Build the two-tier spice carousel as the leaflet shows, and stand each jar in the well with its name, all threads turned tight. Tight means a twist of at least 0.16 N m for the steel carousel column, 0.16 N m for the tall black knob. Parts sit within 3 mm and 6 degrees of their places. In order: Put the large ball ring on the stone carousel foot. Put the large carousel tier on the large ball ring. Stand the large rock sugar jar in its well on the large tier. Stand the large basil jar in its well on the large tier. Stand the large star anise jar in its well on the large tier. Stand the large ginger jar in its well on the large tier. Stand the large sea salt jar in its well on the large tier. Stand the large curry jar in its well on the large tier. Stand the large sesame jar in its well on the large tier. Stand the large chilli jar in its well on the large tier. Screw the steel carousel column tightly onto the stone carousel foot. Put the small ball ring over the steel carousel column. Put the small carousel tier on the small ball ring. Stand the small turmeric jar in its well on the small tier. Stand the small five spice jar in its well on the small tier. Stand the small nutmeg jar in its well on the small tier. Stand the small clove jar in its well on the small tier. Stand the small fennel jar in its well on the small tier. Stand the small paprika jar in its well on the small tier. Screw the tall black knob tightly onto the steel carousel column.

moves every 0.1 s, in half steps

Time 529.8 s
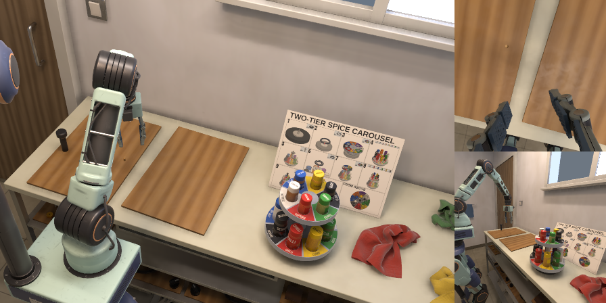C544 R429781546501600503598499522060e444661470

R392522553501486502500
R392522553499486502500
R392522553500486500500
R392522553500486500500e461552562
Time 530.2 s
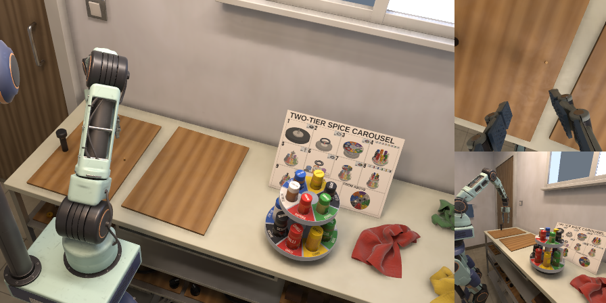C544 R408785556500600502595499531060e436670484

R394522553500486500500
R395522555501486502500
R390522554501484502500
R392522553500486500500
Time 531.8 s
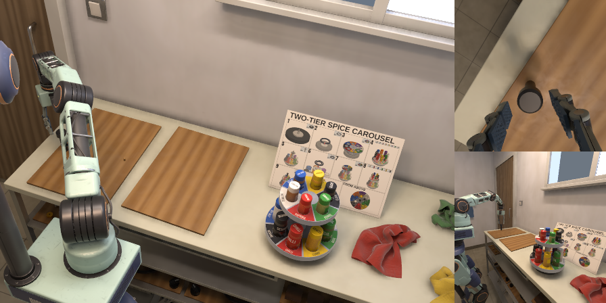C544 R359801580499600500586501552060e404710507

R498540501
R501534502
R500520500
R500506500
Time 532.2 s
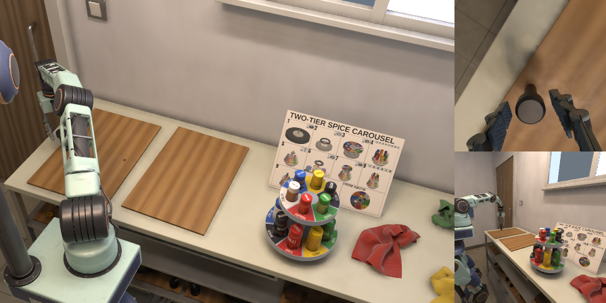C544 R359807580499600500586501552060e404714508

hold
R500500500500500500470
R500500500
hold
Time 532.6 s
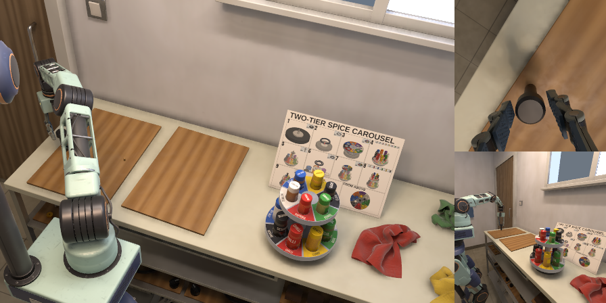C544 R359807580499600500586501552046e404714508

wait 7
R500498500
hold
hold
hold
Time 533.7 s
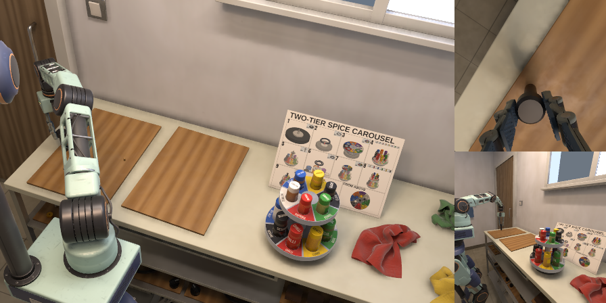C544 R359807580499600500586501552038e404714508

R509476496
R524454488500496500500
R563454471499490498500
R595464458499482498500e585410477
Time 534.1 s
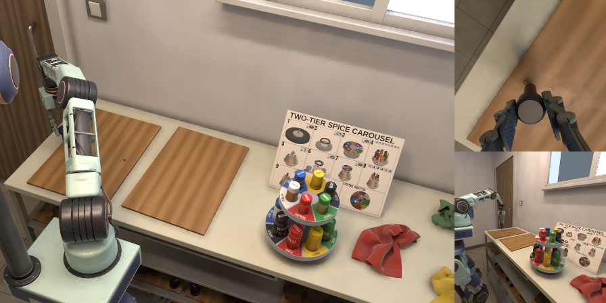C544 R362801578499600500585501553038e410703506

R611470450498478501500e598412470
R610470448498478501500e592424463
R610470448498480499500e584432457
R611470450498480499500e576440453
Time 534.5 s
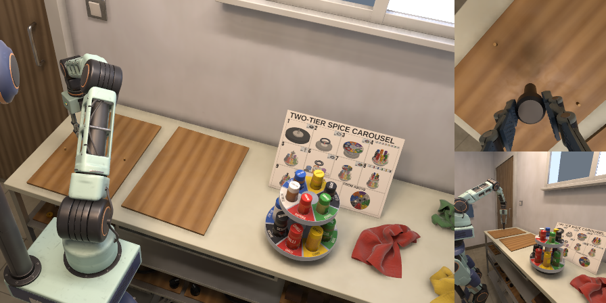C544 R389793566500600501574499567038e430685497

R612470448498478501500e571446448
R612470448496478501500e568452445
R611470450498480499500e562458444
R609472450498480499500
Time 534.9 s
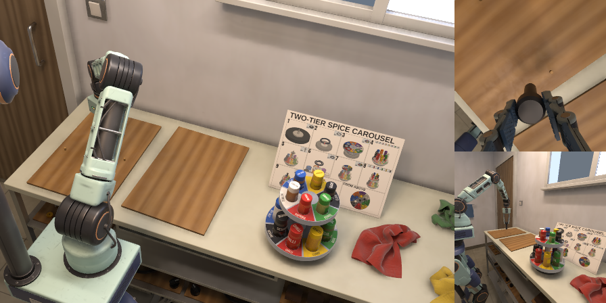C544 R414787555499600501562500578038e446673485

R611472450498478499500
R611470450498480501500
R611470450498480501500
R609472450498480499500
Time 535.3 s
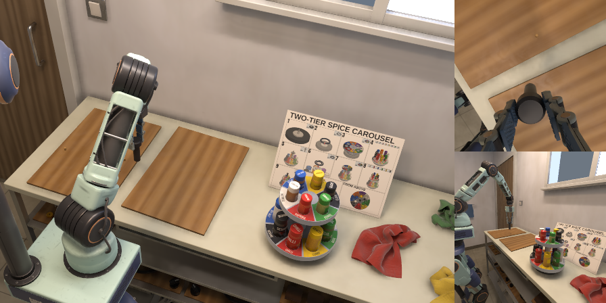C544 R439780544499600501549500587038e456665470

R607472451498480499500
R606472453499480498500
R583478462500484500500
R557484473498488501500
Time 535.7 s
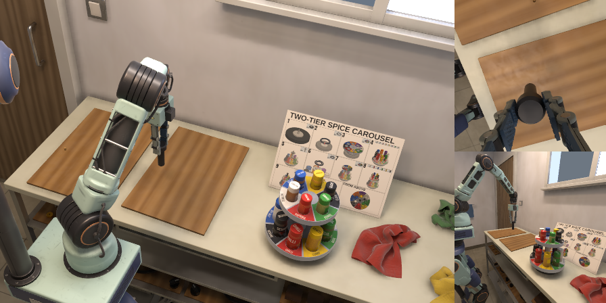C544 R460774534499600501536500593038e462661457

R530492488
R510498497
R500500500499500498500
hold
